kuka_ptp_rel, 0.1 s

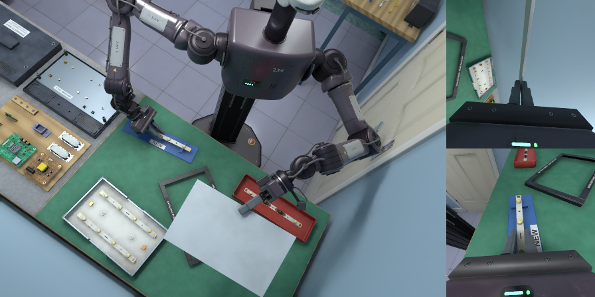R joints 73 117 -118 117 -32 40 -161, 245 -344 34, 28 74 -61, 93 -36 0, 15. L joints 74 31 -53 99 -49 -16 6, 616 -65 385, 57 -74 -35, 34 -17 92, 3. Torso joints 754. Base. Camera 861 -269 1331, -41 13 -90, -6 98 17

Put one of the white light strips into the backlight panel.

R: PTP_REL {A1 -0.64, A2 1.83, A3 2.95, A4 1.73, A5 -1.81, A6 0.49, A7 0.78}
R: GRIP(10.2)
L: GRIP(0.0)
